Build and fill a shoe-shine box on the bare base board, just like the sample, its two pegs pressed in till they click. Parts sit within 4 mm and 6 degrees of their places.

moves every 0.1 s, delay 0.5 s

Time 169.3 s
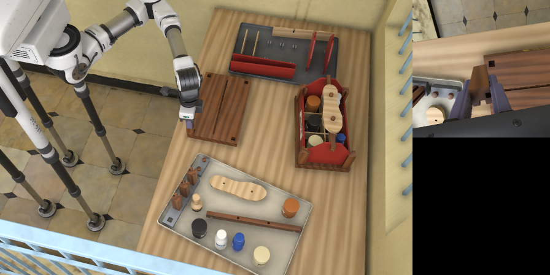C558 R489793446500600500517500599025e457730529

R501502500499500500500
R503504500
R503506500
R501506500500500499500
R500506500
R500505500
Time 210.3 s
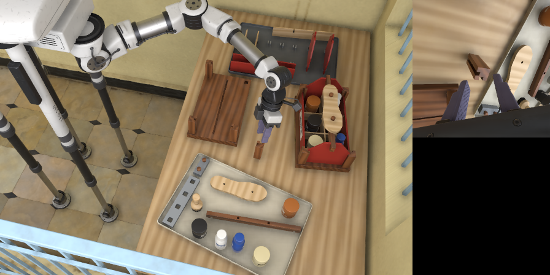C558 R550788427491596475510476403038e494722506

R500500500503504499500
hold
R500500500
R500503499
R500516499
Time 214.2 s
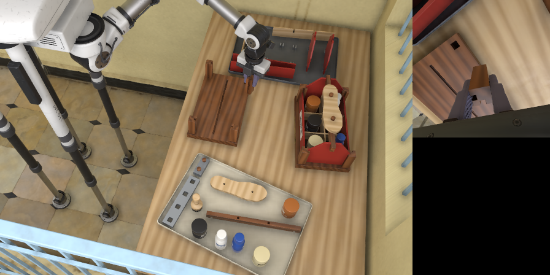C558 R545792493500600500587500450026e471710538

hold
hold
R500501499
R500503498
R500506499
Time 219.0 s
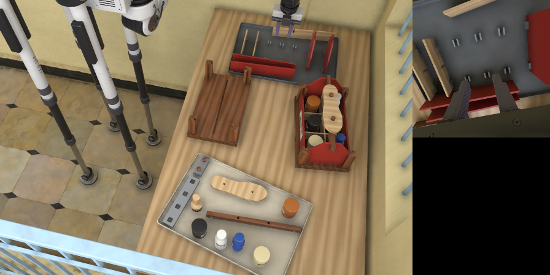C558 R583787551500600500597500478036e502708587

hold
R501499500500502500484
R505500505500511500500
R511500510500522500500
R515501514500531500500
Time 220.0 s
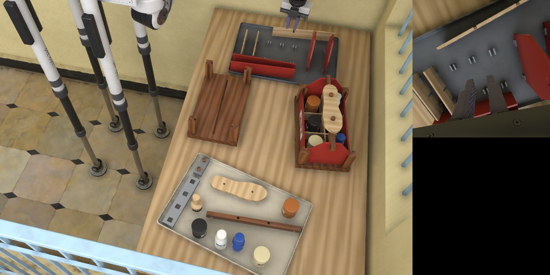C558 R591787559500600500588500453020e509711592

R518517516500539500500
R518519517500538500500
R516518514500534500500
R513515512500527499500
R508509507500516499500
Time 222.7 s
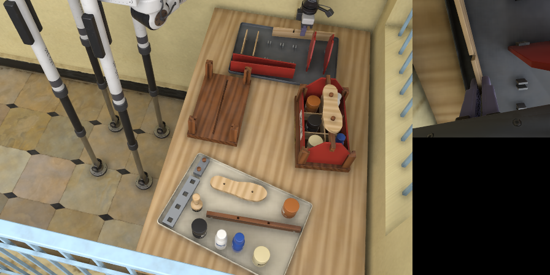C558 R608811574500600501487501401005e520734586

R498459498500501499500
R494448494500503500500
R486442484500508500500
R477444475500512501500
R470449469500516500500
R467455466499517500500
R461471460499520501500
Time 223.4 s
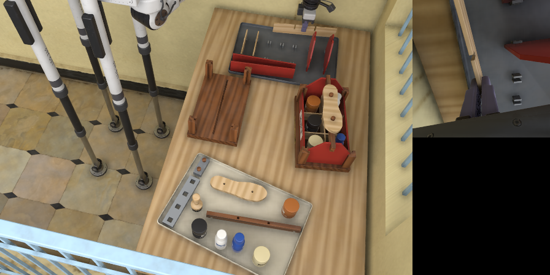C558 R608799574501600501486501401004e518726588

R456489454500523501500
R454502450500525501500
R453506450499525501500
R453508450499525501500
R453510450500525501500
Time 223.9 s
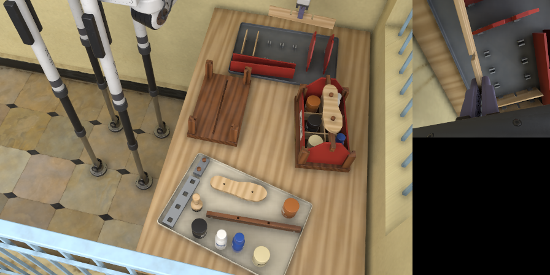C558 R594773560502600501463501407004e508711593

R454510450500525501500
R454510450499524501500
R454510450499524500500
R453510450499525500500
R453510450499525501500
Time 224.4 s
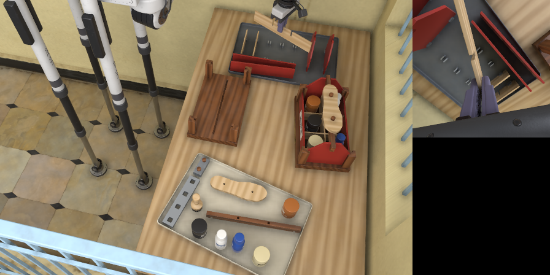C558 R573774538501600501430501428004e503708595

R454512451500524501500
R457521453500523501500
R460531457500521500500
R462539460499520501500
R464541462499519500500
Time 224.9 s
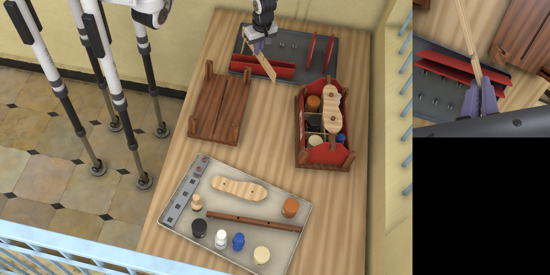C558 R547780510501600501405501469004e509708591

R469537467499517500500
R475530474500513500500
R485517485500508500500
R494506494
hold
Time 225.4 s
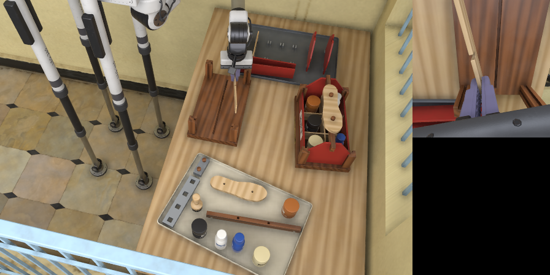C558 R528792490501600501400501503004e523712578

hold
hold
hold
R501500500
hold
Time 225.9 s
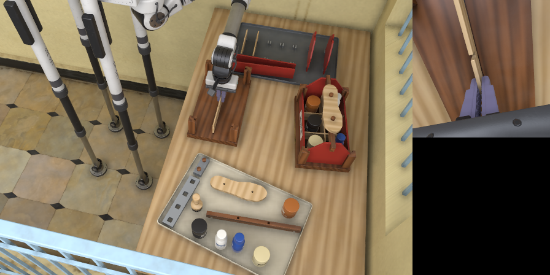C558 R517804479501600501403501523004e534719564

R501500500
hold
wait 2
R500501501
R499504501500500501500
R499506501e501509502
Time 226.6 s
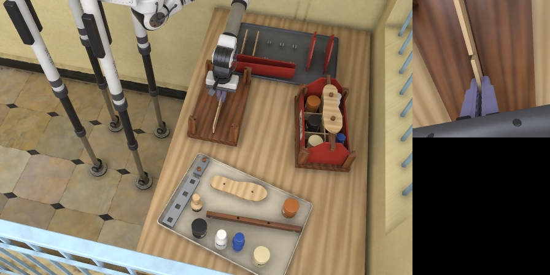C558 R518804479501600501403501523004e534719564

R500506500e501508501
R500506500
R500505500
R500503500
hold
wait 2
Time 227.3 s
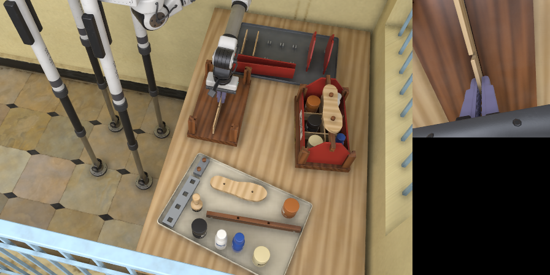C558 R518806479500600501403500523004e534721565

R500501500500500500510
hold
hold
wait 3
R500483500500500500505
R501468503
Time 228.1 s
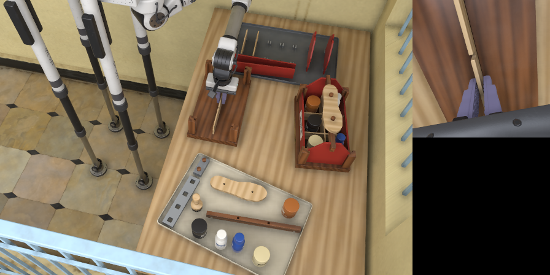C558 R517808480500600501403500523014e534722564

R507466522
R515475542
R521483557
R522489563
R523494565500500500500
R522498566
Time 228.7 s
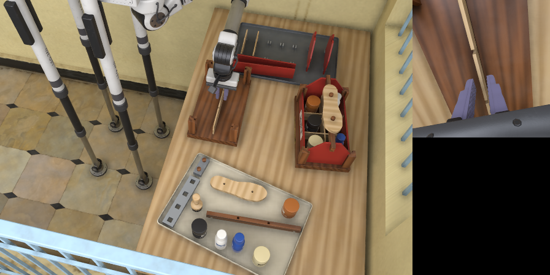C558 R518798482500600501403500523019e530716569

R522502566
R522506565
R521511565
R520514564
R517515557
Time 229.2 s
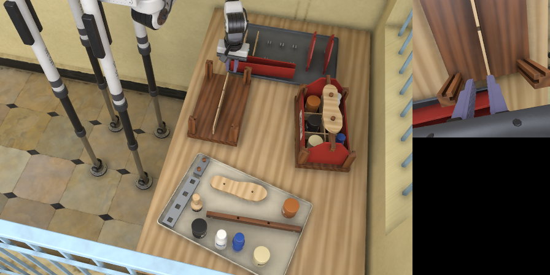C558 R529793510500600500403500523019e509713593

R514513546
R508508526
R503503510
hold
R500500500500499500500
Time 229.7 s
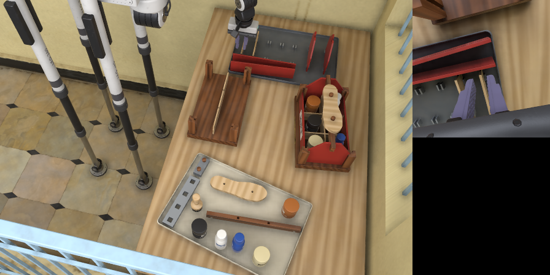C558 R540798546500600500403500523019e479718610

R500502499
R500514499
R500526500
R501530501
R500526501
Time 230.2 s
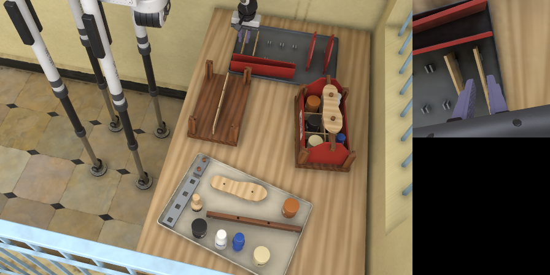C558 R542800553500600500403500522019e476719611

R500515500
hold
R500500500
hold
R500500500
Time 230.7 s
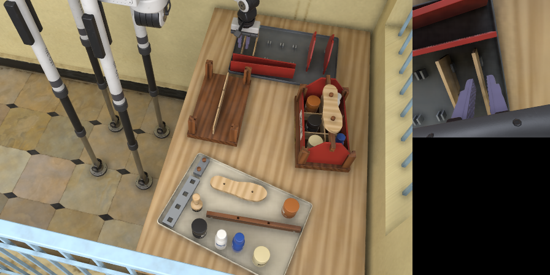C558 R542811553499600500402499522019e478725611

hold
R500500500500500500481
R500500500
hold
hold
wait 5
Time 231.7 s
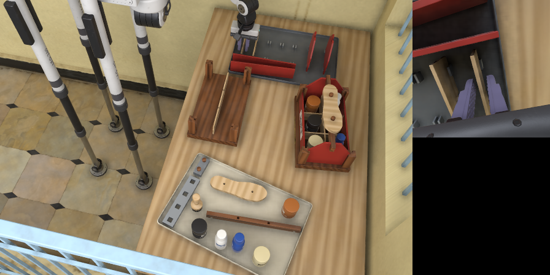C558 R542812553500600500402500522014e479725611

hold
R500489500
R500477499
R499460495500496499500e493482499
R497451487500491499500
R492454470500479500500
R488465454500469501500
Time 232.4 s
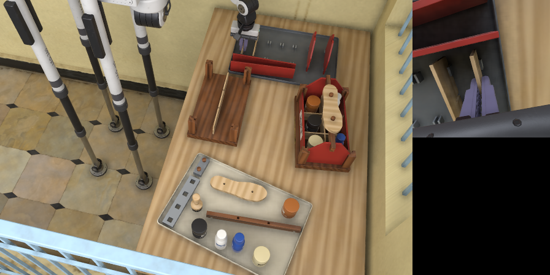C558 R542812553500600500402500522004e478725611

R486472445500463501500
R486476444500462500500
R486483445499462500500e538492480
R486491445499462500500e542499478
R486497445499461500500e547505475
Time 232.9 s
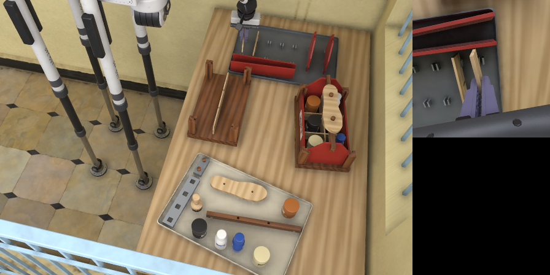C558 R540792545501600500400501502004e480713608

R486500444500461500500e550503469
R486509445499462500500e550502461
R487519447499464500500e547497456
R490526455499469500500e541501457
R492528465500475500500e534506463
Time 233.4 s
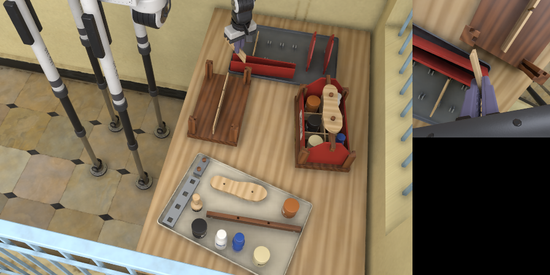C558 R533783517501600501420501440004e500707597

R495519481499485500500
R498508493
hold
hold
R500501500
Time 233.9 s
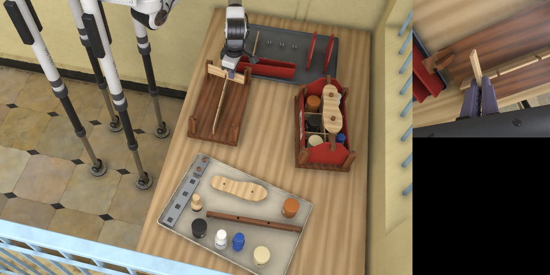C558 R526791491501600501469501405004e523709576

R500503500
R499505500
R500506499
R500506500
R500504500
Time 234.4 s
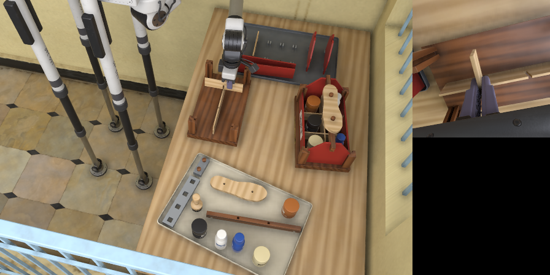C558 R526794488501600500478500403004e525710575

hold
hold
R500500500
hold
R500507500
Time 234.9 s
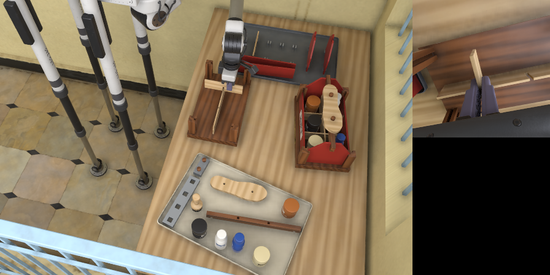C558 R525797487501600500478500403004e526711574

R500518500
R500525500
R500524500
R500516500
R500507500
hold
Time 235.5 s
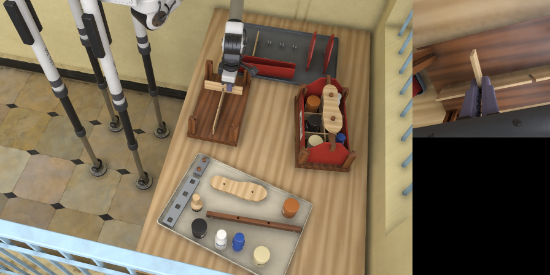C558 R525800487501600500477500403004e527713573

hold
R500500500500500500510
hold
hold
hold
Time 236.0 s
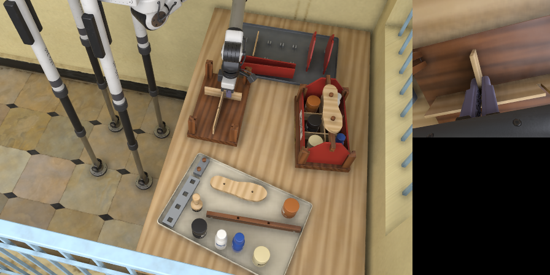C558 R525807488501600500477500403004e528716572

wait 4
R500484500500500500505
R502468503500502500500
R508458518500513499500
R516460535501525500500
R522470549501534500500
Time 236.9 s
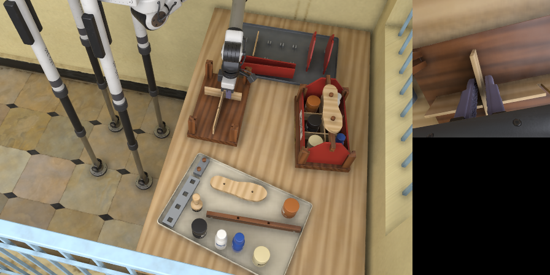C558 R525807488501600500477500403014e528716572

R525482554501538500500
R525494557500540500500e457516541
R525502556500541501500
R525511556501541500500
R526517556501541500500
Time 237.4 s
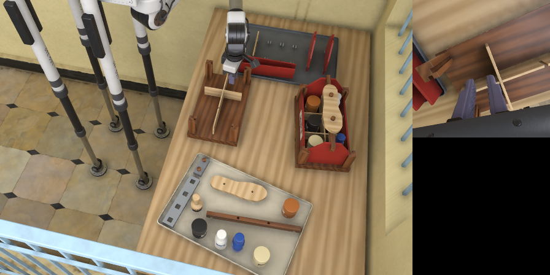C558 R531790499502600500450501413019e515708585

R526520556501541500500
R525520555500540500500
R522518549500536500500
R518515541501529499500
R511509524501518499500
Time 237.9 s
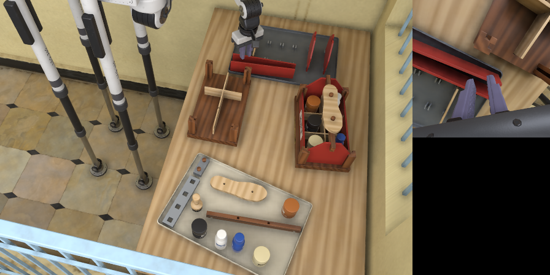C558 R544792528501600500406501467019e495717603

hold
R501500500
hold
hold
hold
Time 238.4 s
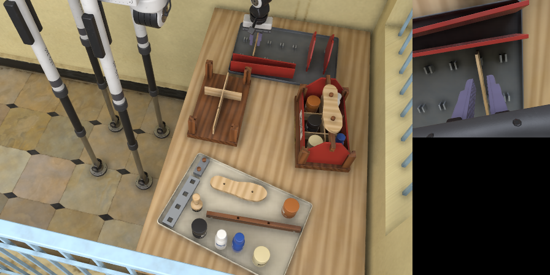C558 R554800550500600500402500521019e486724608

R500513500
R500527500
R500532500
R501526501
R500515501
hold
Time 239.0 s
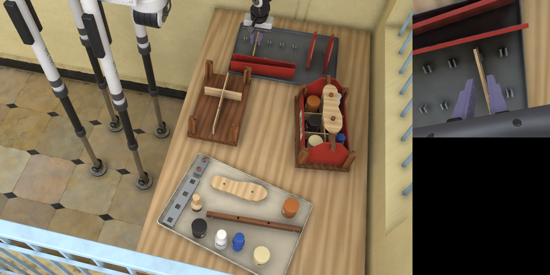C558 R554800550501600500402501522019e487724608

hold
hold
R500500499500500500481
hold
hold
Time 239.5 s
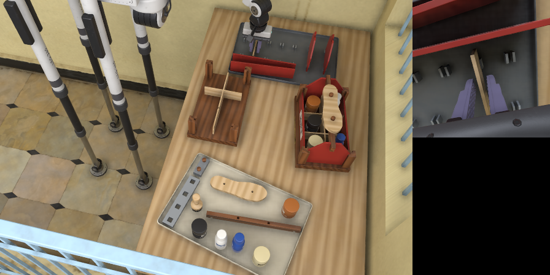C558 R554812550500600500402500522019e488730608

hold
hold
hold
hold
hold
R500489500
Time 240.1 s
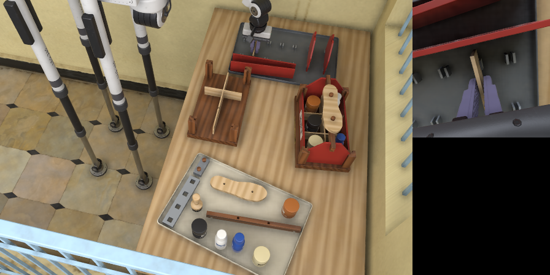C558 R554812550501600500402500522005e489730608

R500476500
R498460496500498500500
R495451488500493500500
R489453471500484501500
R482462455500476501500
R478470445500471501500
R477475442500470500500
